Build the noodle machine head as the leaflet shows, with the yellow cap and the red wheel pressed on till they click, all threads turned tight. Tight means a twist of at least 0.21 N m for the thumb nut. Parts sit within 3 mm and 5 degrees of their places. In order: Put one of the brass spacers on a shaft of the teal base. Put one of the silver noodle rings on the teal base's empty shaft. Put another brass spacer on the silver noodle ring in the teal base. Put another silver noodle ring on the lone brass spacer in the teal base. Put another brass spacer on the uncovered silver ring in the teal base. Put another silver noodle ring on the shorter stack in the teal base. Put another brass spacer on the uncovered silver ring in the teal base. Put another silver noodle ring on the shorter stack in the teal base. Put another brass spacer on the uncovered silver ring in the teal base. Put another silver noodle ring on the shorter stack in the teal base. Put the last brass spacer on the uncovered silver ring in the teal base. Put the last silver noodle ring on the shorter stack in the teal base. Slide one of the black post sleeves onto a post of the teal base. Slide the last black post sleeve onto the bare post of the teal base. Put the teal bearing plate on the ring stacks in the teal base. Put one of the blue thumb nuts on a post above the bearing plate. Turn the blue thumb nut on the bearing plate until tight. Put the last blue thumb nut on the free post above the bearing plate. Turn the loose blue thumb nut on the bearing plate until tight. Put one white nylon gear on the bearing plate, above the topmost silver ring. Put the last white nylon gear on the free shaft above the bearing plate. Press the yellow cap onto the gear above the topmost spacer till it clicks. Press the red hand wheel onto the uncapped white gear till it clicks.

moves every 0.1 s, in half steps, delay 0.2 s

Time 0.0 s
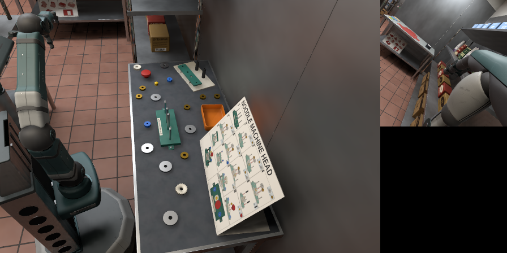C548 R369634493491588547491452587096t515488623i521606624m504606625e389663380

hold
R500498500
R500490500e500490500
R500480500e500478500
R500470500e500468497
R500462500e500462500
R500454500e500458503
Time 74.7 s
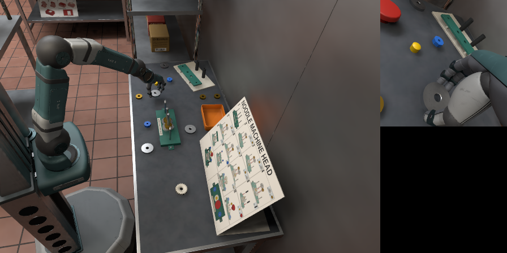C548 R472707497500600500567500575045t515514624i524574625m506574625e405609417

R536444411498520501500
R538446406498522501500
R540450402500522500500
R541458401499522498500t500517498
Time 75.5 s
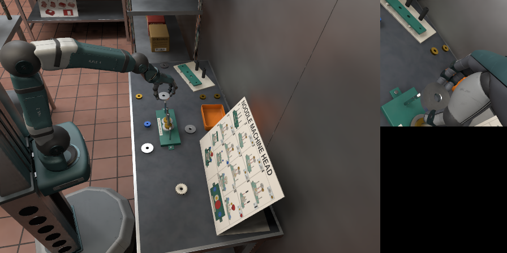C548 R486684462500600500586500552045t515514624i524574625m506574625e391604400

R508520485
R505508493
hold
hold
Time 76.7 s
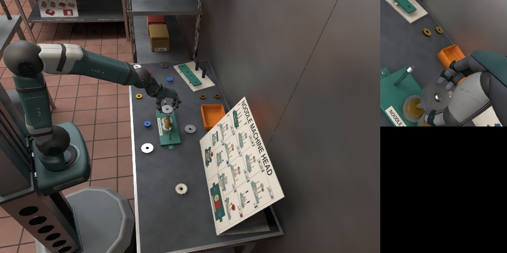C548 R489696453500600500589500546045t514514624i524574625m506574625e395604401

R500530500
R499510498
R499500498
hold
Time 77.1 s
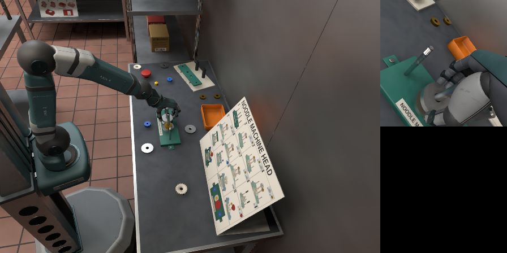C548 R489708453500600500589500546045t514514624i524574625m506574625e401605404

Rt501512499i499493499m500494499
Rt500504500i500498500m500498500
Rt500499500i500501500m500501500
Rt500497500i500503500m500503500
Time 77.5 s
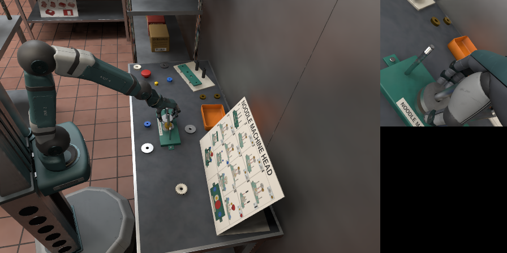C548 R489708453500600500589500546045t514514624i524574626m506574625e401605404

R500500500t500495500i500505500m500505500
Rt500492500i500511500m500511500
Rt501497500i500509500m500508500
Ri500505500
R500496500t501505500i500496500m500495500
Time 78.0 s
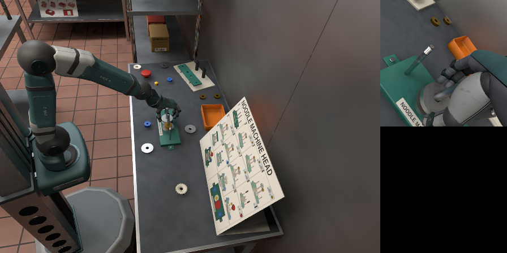C548 R489708453500600500589500546057t514508625i524581626m506580626e401605404

R500474500t500505500i500496500m500495500
R500448500t500505500i500496500m500495500
R500422500t500504500i500496500m500497500
R500406500t500504500
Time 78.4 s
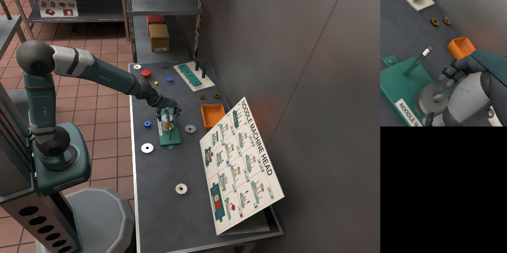C548 R489706453500600500589500546057t515510625i524582626m506581626e399605403

R495416504t500501500i499499500m500498500
R489436512500496500500t500507499i499496499m500496499
R478468527498492501500t500502500i500498500m500499500
R464498544498486501500i501500500m500501500
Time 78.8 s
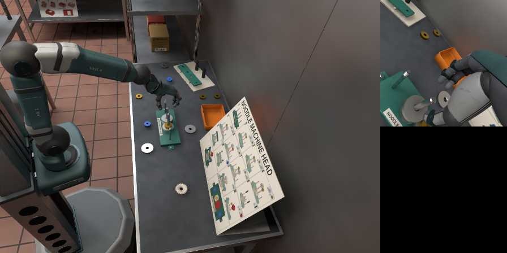C548 R489688453500600500589500546049t515514625i524579626m506578626e391604399

R450520559500482500500i500501500
R439532571500478500500
R435534577500476500500
R433536579501476502500
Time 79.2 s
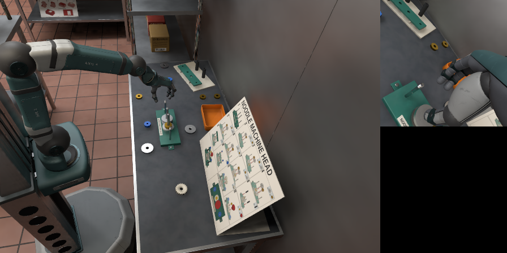C548 R482686462500600500584500554046t515516625i524577626m506577625e389604398

R433536579501476502500
R432538580501476502500
R432538580501476502500
R432536580503476500500
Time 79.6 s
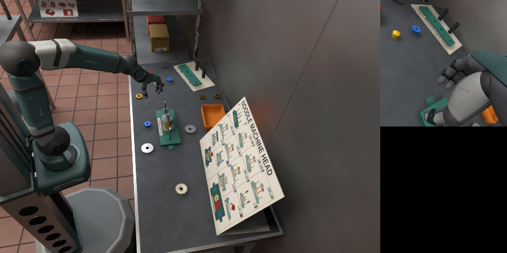C548 R468693478500600499573500569046t515516625i524577625m506578625e391604401

R438540572503478500500
R446546560501482502500
R462550541501488502500
R477548522
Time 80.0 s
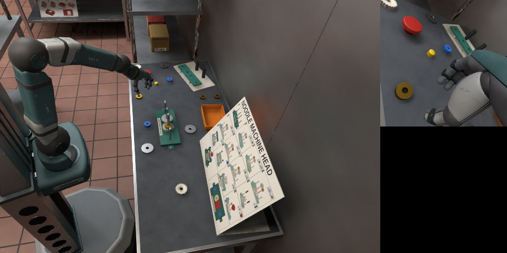C548 R455702493500600499559500580046t515516625i524577625m506578625e394605407

R489530509
hold
hold
hold
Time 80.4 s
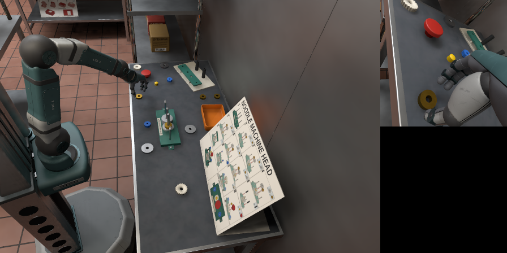C548 R450711499500600500555500583046t515516625i524577625m506578625e398606413

R500514503
R500526503
R500530503
R500526500
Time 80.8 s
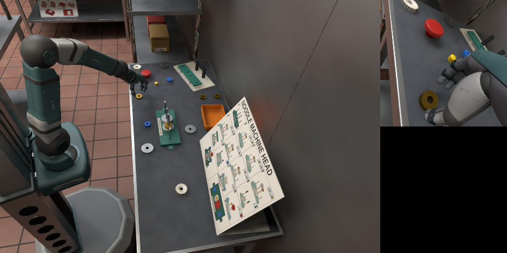C548 R449712499500600500555500583046t515516625i524577625m506578625e398607414

R500516500
hold
hold
Rt500512500i500488500m500488500
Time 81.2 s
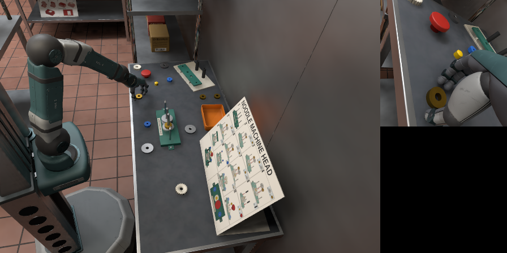C548 R449717500500600500555500583046t515516625i524577625m506577625e400608417

hold
Rt500512500i500489500m500488500
Rt500506498i500498499m500498499
Rt501512497i499496499m500497498
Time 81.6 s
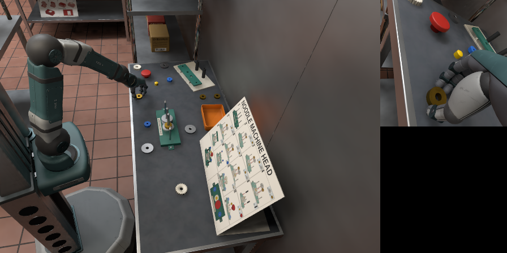C548 R449717500500600500555500583029t515523625i524568626m506568626e400608417

Rt501517495i499494498m500495497
Ri499493498
Ri499491498m500493498
Rt501513497i499492498m500494498
Rt501510498i499494499m500495499
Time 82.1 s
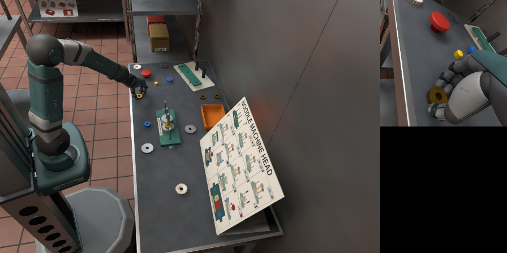C548 R449718500500600500555500583027t515526624i524568625m506567625e400608417

hold
R502486499
R502460499t501512497i499493498m500494498
R508436491500502500500t501511498m500495498
R520422475500506500500
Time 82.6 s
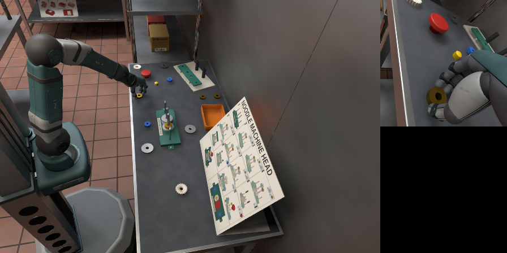C548 R449715500500600500555500583027t515525624i524568626m506567625e400607417

R536426456500512500500t501512497m500495498
R553438439500518500500t502515496m500494498
R562448428500522500500t502516496i499492498
R567452421500524500500
